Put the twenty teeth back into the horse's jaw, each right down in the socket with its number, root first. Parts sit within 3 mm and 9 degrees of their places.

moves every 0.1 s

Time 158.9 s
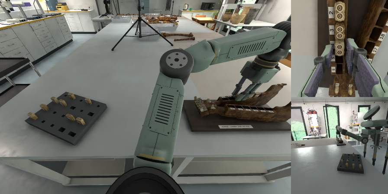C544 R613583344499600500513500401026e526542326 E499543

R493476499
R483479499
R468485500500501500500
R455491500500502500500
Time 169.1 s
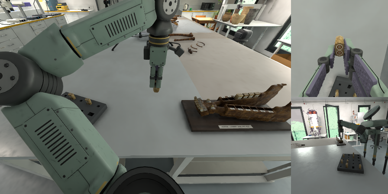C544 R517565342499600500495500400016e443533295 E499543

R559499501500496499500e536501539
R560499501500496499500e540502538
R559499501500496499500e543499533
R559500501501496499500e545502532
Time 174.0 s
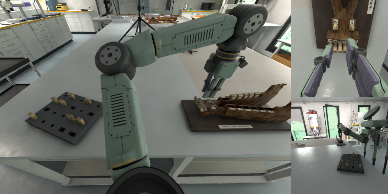C544 R566574337501600501503501400026e480537323 E499543

R442502493499505501500
R441502492499505501500
R442503492499505501500
R441504492499505501500
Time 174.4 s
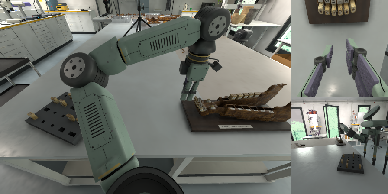C544 R546575335500600501497501400026e459543316 E499543

R441504493499505501500e451507466
R441503493500505501500e452504459
R440503492500505501500e454501452
R443505492499504500500e460506454
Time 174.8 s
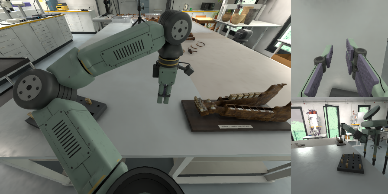C544 R519576331500600501489501401026e439546301 E499543

R441505492499504500500e463503448
R442505492499505501500e468501446
R442505492500505501500e473501444
R443506493500505501500e479500444
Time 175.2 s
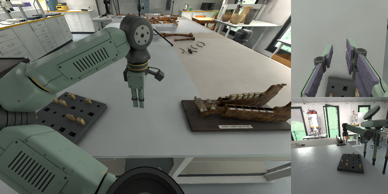C544 R498578328500600500483500401026e425547278 E499543

R442507493499505501500e483499443
R442506493499505501500e488500448
R443506493500505500500e491503452
R442507492500505500500e494503453
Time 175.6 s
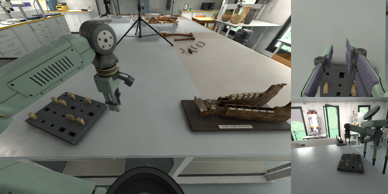C544 R471581325500600500475500403026e419548256 E499543

R442507492500505501500e499497455
R442506492500504501500e500501463
R442507493500504501500e501502468
R445510493500504501500e502502473
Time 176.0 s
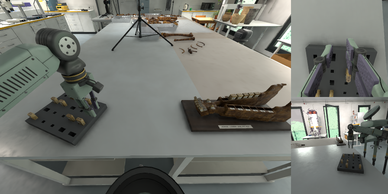C544 R447584322501600500469500405026e419549240 E499543

R450512494500504501500e501505479
R463514495500503501500
R476516497
R489511499
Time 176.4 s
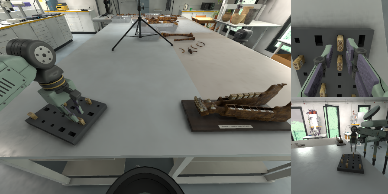C544 R431590319500600500465500406026e418553233 E499543

hold
hold
R501500501
hold
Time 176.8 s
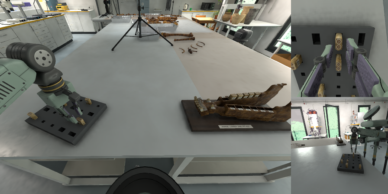C544 R430591319500600500465500406026e418553233 E499543

hold
R500508501e502495497
R500515501e504490495
R500516501e502495496
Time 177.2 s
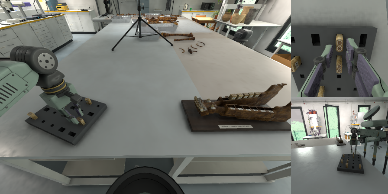C544 R430594320500600500465500406026e419551232 E499543

R500513500500501499500e500501498
R500509500
R500505500500500500500
hold
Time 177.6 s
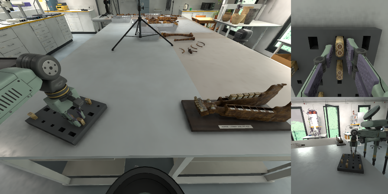C544 R430598320500600500465500406026e419552231 E499543

hold
hold
R500500500500500500484
hold
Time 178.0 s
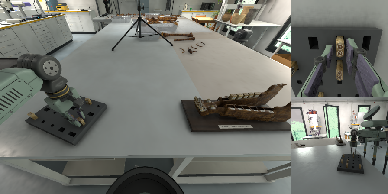C544 R430598320500600500465500406024e419552231 E499543

hold
hold
hold
R500500500500500500494
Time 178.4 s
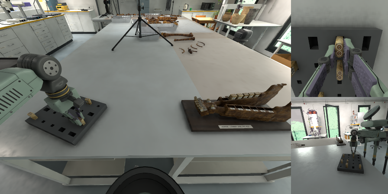C544 R430598320500600500465500406015e419552231 E499543

R500500500500500500494
hold
R500496500
R500490500
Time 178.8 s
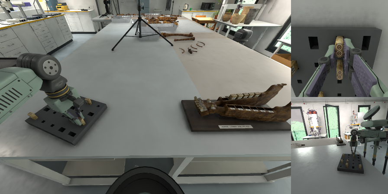C544 R430597320500600500465500406014e419552231 E499543

R500481500
R500473500
R500469500
R500471500
